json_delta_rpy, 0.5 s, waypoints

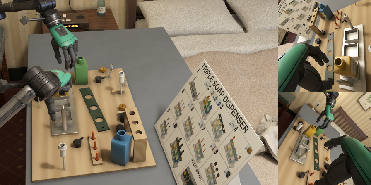R 479 -234 239, 14 26 -96, 16 95 28, 96, tips 15 -12 123, 23 106 124, 6 106 125, -10 40 66, -21 39 60. L 521 124 150, 3 -2 -100, -54 84 -3, 39, tips 15 -20 124, 23 -74 125, 6 -74 125, -10 -40 66, -22 -39 59. Base. Camera 483 -1174 902, 20 80 -56, 98 -22 4

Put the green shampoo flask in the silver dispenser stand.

{"right": {"position": {"x": 0.1, "y": 0.1, "z": 0.0}, "thumb": {"thumb_x": -0.2, "thumb_y": 0.3, "thumb_z": 0.1}, "index": {"index_x": -0.1, "index_y": 0.2, "index_z": -0.1}, "middle": {"middle_x": 0.1, "middle_y": 0.0, "middle_z": 0.0}, "ring": {"ring_x": -0.1, "ring_y": 0.2, "ring_z": 0.4}, "little": {"little_x": 0.2, "little_y": 0.0, "little_z": 0.0}}, "left": {"position": {"x": 62.2, "y": 79.4, "z": 0.6}, "rotation": {"roll": 0.0, "pitch": 1.9, "yaw": -2.4}, "thumb": {"thumb_x": 0.1, "thumb_y": -0.9, "thumb_z": 0.0}, "index": {"index_x": 0.0, "index_y": -0.1, "index_z": 0.0}, "middle": {"middle_x": 0.0, "middle_y": -0.1, "middle_z": 0.0}, "ring": {"ring_x": 0.0, "ring_y": 0.0, "ring_z": 0.1}, "little": {"little_x": 0.4, "little_y": 0.0, "little_z": -0.6}}, "base": {"forward": -0.1, "left": -0.1, "turn_left": 0.0}}
